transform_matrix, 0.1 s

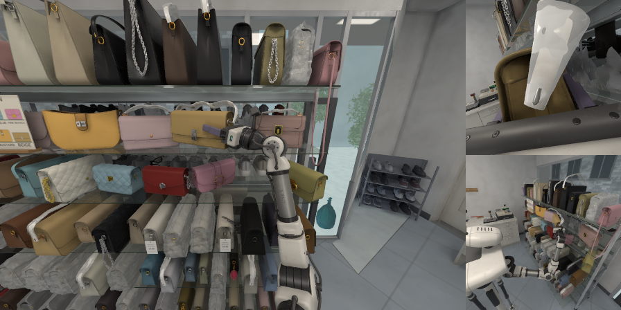R 810 69 1430, 48 85 20, 87 -49 -1, 65. Base. Head 0 17. Camera 265 1 1496, 96 0 -30, 0 -100 0
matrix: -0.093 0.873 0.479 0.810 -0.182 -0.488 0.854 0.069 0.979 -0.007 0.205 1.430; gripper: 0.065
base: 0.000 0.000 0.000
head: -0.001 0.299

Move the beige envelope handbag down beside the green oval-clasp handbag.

matrix: -0.094 0.879 0.468 0.757 -0.183 -0.477 0.859 0.063 0.979 -0.005 0.206 1.432; gripper: 0.055
